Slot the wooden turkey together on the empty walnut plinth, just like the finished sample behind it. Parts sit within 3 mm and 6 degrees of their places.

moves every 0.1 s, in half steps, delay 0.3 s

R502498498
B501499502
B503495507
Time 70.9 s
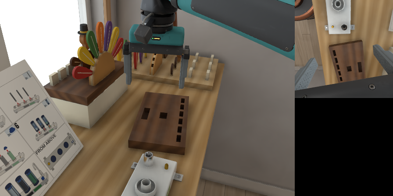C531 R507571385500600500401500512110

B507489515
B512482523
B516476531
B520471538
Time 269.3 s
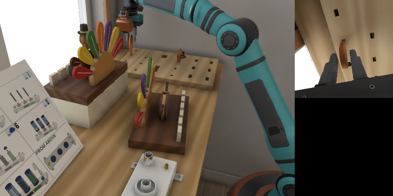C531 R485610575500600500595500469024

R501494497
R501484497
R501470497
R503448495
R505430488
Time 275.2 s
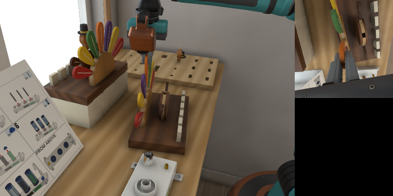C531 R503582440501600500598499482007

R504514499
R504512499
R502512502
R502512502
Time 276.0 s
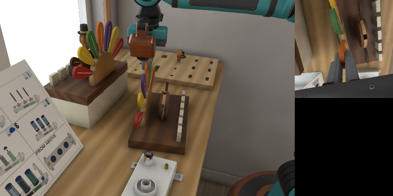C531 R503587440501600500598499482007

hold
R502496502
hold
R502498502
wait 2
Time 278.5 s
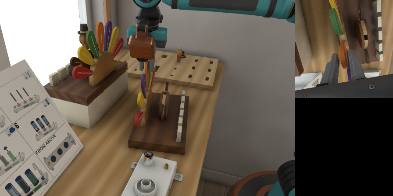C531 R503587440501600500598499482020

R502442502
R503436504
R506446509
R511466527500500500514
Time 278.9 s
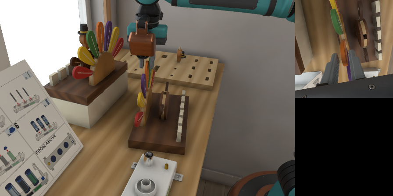C531 R503584440501600500598499482020

R522486553
R531502584
R540512611500502500500
R545520626500504500500
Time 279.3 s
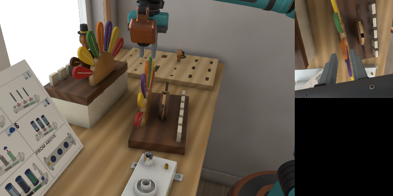C531 R504577442501600500598499482034

R548524634
R550528635502506500500
R550530635
R551534635502506500500
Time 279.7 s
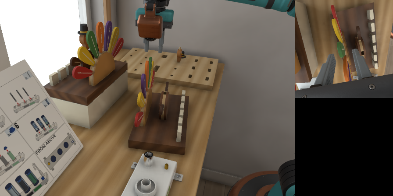C531 R509579459501600499598499481034

R550534635
R550534637502506500500
R551536636
R549538634502506500500
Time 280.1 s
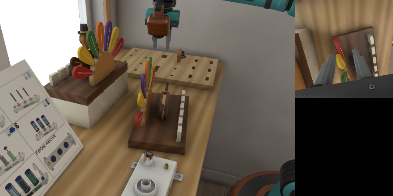C531 R517584480500600499598499479034

R550538634
R551536634502506500500
R550536634
R551538634502506500500
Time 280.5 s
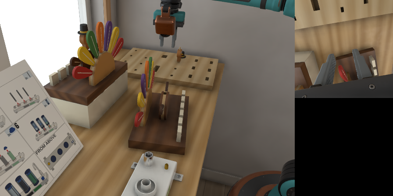C531 R525590502500600499597499476034

R550538634
R548538632502506501500
R549538632
R547540628502504499500
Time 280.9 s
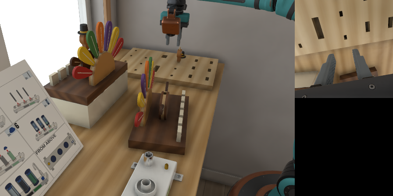C531 R532596523500600499596499473034

R546538620
R538536599500502500500
R528528571500502500500
R517518543
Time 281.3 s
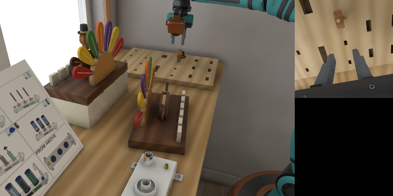C531 R540602544500600500596500471034

hold
hold
hold
R501498497
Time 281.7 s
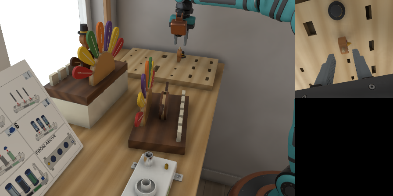C531 R544607556500600499595500470034

hold
hold
hold
R501498496
R500498494
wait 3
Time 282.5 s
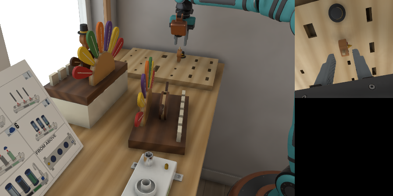C531 R544607556500600500595500470034

R499496498
hold
R501500497
R501516497
R501534497
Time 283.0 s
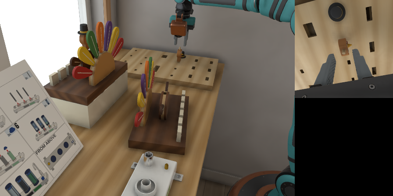C531 R544607556500600500595500470034

R501548497
R501552497500502500500
R501540497
hold
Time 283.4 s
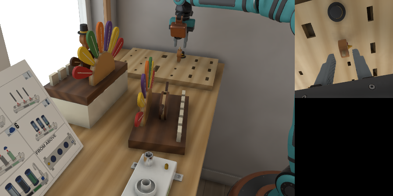C531 R544611556500600500595500470034

hold
R501498497500500500466
hold
hold
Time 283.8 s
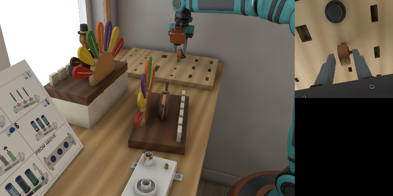C531 R544617556500600499595500469034

hold
hold
hold
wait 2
R501494497
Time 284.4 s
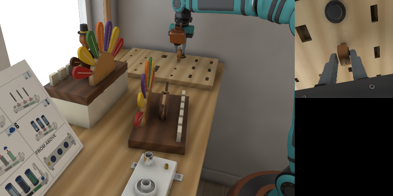C531 R544617556500600499595500469017

R501484497
R501470497
R501450496
R501436489
R495428466
R488428437
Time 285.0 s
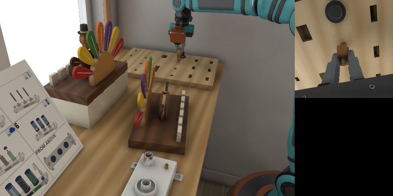C531 R544615556500600499595500469017

R481434403500498500500
R476440380501496502500
R473446366501494502500
R472452358500494500500
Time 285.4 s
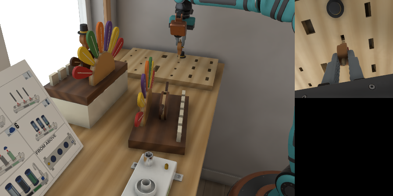C531 R543606552500600499595500469017

R471456356500494500500
R469460355
R471462354500494500500
R469464353
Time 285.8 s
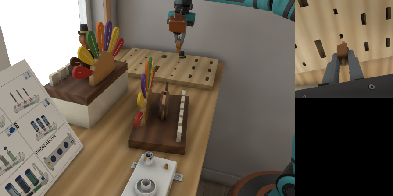C531 R539597533500600500596500472017

R470466353498494501500
R469468353498494501500
R470470353498494501500
R469472351
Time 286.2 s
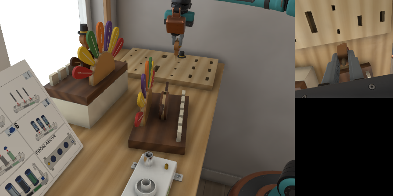C531 R534591510500600501597500474017

R470474351498494500500
R469476351
R470480351498494500500
R470482351
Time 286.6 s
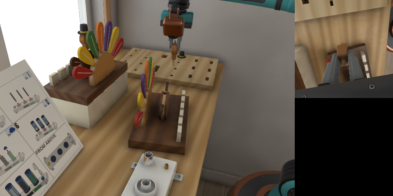C531 R529586487500600501597500477017

R470486351500494500500
R470492355
R472500369498496500500
R477508390
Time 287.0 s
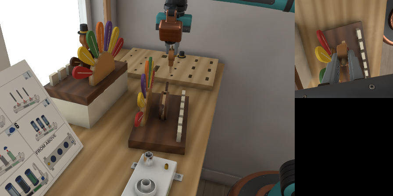C531 R524583464501600501598500480017

R484514426
R492516459
R497512482
hold
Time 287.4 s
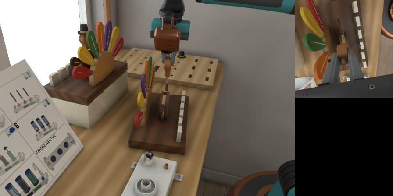C531 R520583443501600501598500482017

hold
hold
hold
hold
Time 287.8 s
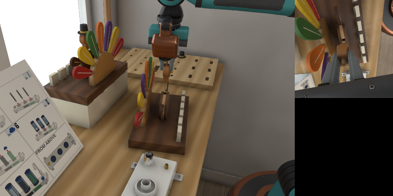C531 R518585437500600500598499482017

hold
R503498504
hold
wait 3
R504500499
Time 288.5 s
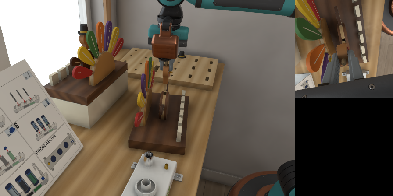C531 R518585438500600500598500482017

R504504499500498502500
R504508499
R502510500
R502512500
R502512500
R502512500
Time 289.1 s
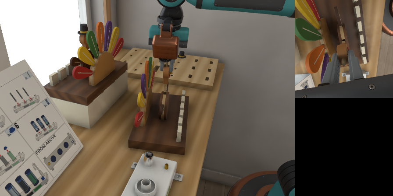C531 R518586438500600500599500483017

R502512500
R502512500
R502512500
R502512500
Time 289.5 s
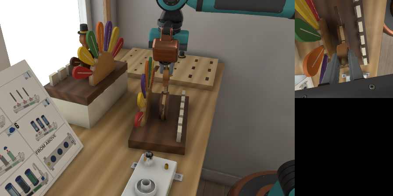C531 R518588438500600500599500483017

R502512500
R502512502
R502512502
R502512502
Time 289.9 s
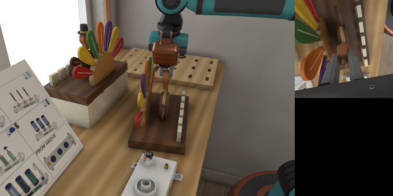C531 R518591437500600500599500483017

R502512500
R502510500
hold
hold
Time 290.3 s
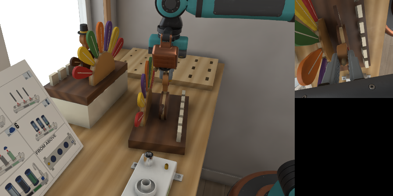C531 R518593438500600500599500483017

hold
R504500499500500500513
hold
hold
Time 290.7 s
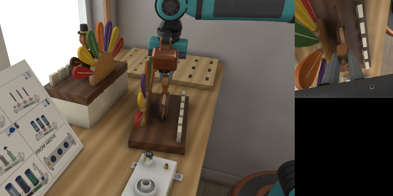C531 R518595438500600500599500483017

hold
R502494500
R502484500
R502470500
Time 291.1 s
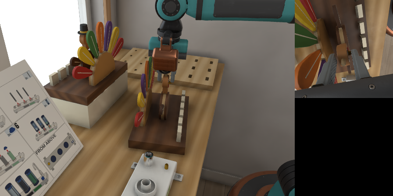C531 R519595438500600500599500483030

R502450500
R502438502
R504444510
R508462521500500500522
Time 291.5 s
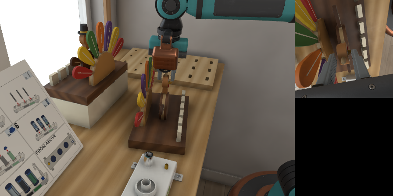C531 R519593437500600500599500483030

R514484548
R521502577502502500500
R529516609506502499500
R534526628508504499500
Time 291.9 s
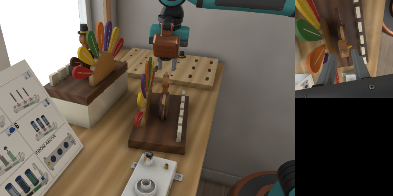C531 R519585439500600500599500483039

R537530640509504496500
R539532645511504496500
R538534647513504495500
R538534645514504497500
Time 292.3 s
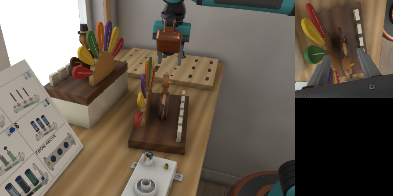C531 R522587453500600501598500482052

R537534646514504497500
R538534645514504497500
R537536647515506495500
R536536648516506497500
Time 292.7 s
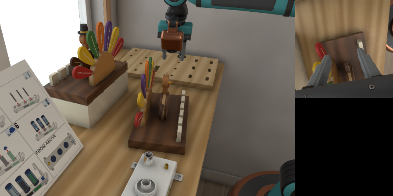C531 R528592476502600507598499480052

R537534647516506496500
R535534648514504497500
R536534646514504497500
R534534646514504497500
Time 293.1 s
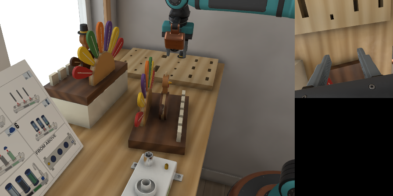C531 R533598499504599514597499477052

R535536646516504496500
R534536646515504496500
R535536646515506496500
R534536646514506498500
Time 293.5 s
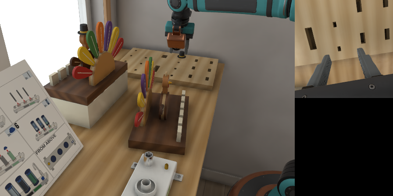C531 R539604522506598520597499475052

R535536646514504498500
R534536644512504499500
R532536634511502497500
R529534623
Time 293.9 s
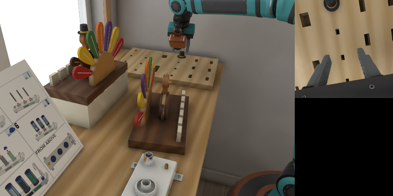C531 R544610545509596527596499472052

R521528594
R516522566504502501500
R509512535
hold
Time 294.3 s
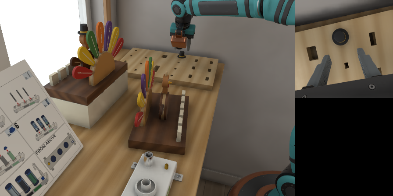C531 R549616567510594531596500470052

hold
hold
hold
hold
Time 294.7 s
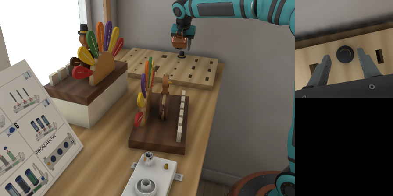C531 R551619576510594533595500470052

hold
R499496496
R498496494
hold
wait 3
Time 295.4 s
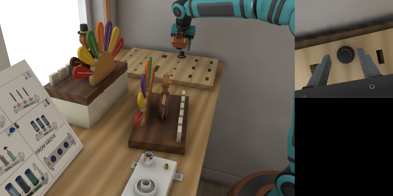C531 R550619576510594533595500470052

R501514497
R501530497
R501544497
R501546497
R501534497
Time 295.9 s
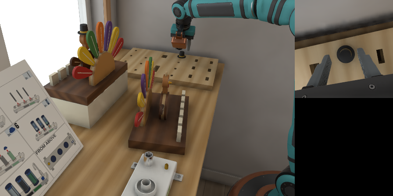C531 R550620575510594533595500470052

hold
hold
R503498497500500500460
R501498497500500500460
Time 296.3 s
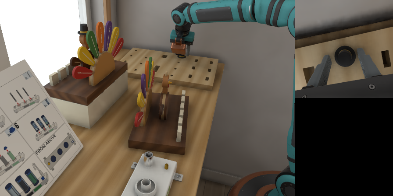C531 R550627576510594533595500470052

R501498497500500500460
R501498497500500500471
R501496497
R501488496
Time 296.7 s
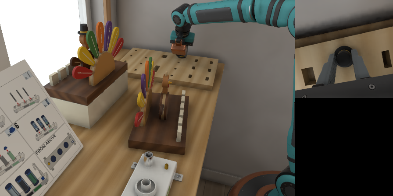C531 R550628575510594533595500470025

R498478488
R493466464
R488458437500498500500
R480450404
R475446382
